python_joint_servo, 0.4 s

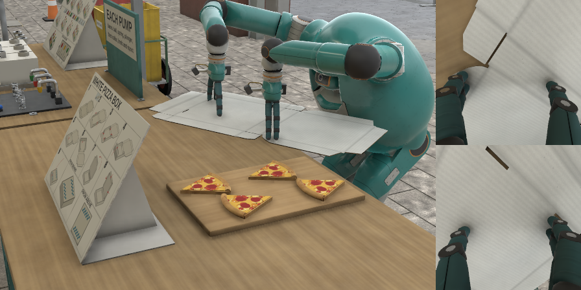R joints 129 62 -87 107 -79 86 -2, 498 -126 20, 0 -6 -100, -28 -96 6, 126, tips 0 -76 145, 12 74 147, -12 74 147. L joints 124 71 -80 122 -78 83 -37, 439 138 19, -1 -4 -100, -42 -91 4, 126, tips 0 75 146, 12 -75 146, -12 -76 146. Torso joints 304. Base. Camera 1320 1634 647, -40 -84 -37, -90 43 0
right.servo_j([2.253, 1.089, -1.513, 1.868, -1.371, 1.501, -0.036])
right.gripper.move(0.126)
right.move_thumb(0.000, -0.076, 0.145)
right.move_index(0.012, 0.074, 0.147)
right.move_middle(-0.012, 0.074, 0.147)
left.servo_j([2.163, 1.245, -1.400, 2.128, -1.366, 1.446, -0.649])
left.gripper.move(0.126)
left.move_thumb(0.000, 0.075, 0.146)
left.move_index(0.012, -0.075, 0.146)
left.move_middle(-0.012, -0.076, 0.146)
torso.move(0.304)
base.move(0.000, 0.000, 0.000)

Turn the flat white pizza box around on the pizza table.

right.servo_j([2.247, 1.157, -1.522, 1.975, -1.365, 1.515, 0.065])
right.gripper.move(0.117)
right.move_thumb(0.000, -0.067, 0.149)
right.move_index(0.012, 0.073, 0.147)
right.move_middle(-0.012, 0.073, 0.147)
left.servo_j([2.148, 1.203, -1.388, 2.115, -1.356, 1.425, -0.711])
left.gripper.move(0.117)
left.move_index(0.012, -0.065, 0.150)
left.move_middle(-0.012, -0.063, 0.151)
